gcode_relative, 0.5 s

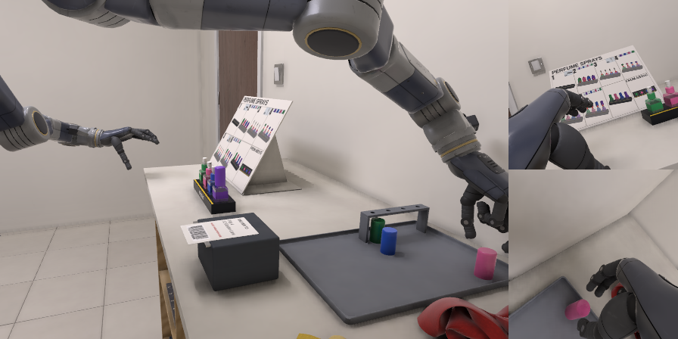R 369 -723 914, 0 0 -100, -46 -89 0, 39, tips 15 20 124, 24 74 125, 6 74 125, -10 40 66, -21 39 60. L 604 198 929, 16 -73 -66, -57 48 -66, 96, tips 15 12 123, 21 -106 124, 4 -106 125, -13 -107 122, -28 -104 102. Base. Camera -263 -584 1149, 89 39 -24, 41 -91 1

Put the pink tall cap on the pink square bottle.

T1 G91 G1 X-0.9 Y1.2 Z-30.5 A0.0 B0.0 C0.0 S39.4
